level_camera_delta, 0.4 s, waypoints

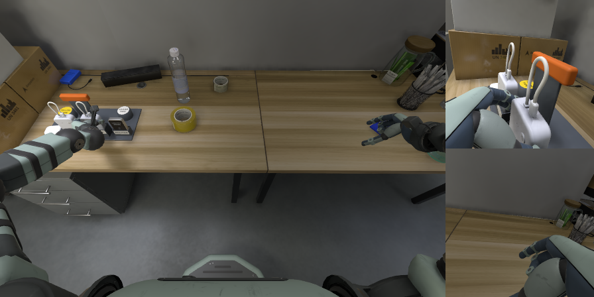R 402 439 348, -50 82 28, 50 1 86, 48, tips 12 -2 105, 12 81 105, 5 37 62, -9 34 55. L -498 589 519, -1 57 82, 100 1 1, 61, tips 13 -4 105, 20 -78 105, 6 -78 105, -8 -37 46. Base. Head 0 56. Camera 1423, 0 83 56, 100 0 0

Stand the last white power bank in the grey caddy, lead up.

R500500500500500500499t500500500i500500500m500499499r500500500 L501498498500500500502t501501500i500499500m500499500r500500500 B500500500 E500499
